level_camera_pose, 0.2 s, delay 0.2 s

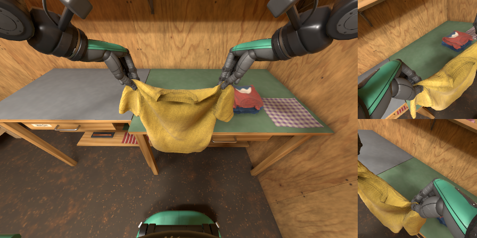R 130 184 308, -31 95 2, -25 -10 96, 0, tips 16 41 124, 21 53 127, 3 47 125, -12 47 122, -28 49 109. L -129 186 308, 31 95 1, -26 9 -96, 0, tips 16 -40 124, 23 -51 126, 2 -50 125, -13 -47 122, -28 -49 110. Base. Head 0 40. Camera 1295, 0 74 68, 100 0 0
R532546327469595502475490596000t500500500i500500500m500500500r500500500l500500500 L468546327531595501474509404000t500500500i500500500m500500500r500500500l500500500 B500500500 E500500

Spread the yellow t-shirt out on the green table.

Rt503531484i497478490m502492496 Lt503470484i496520490m502509495
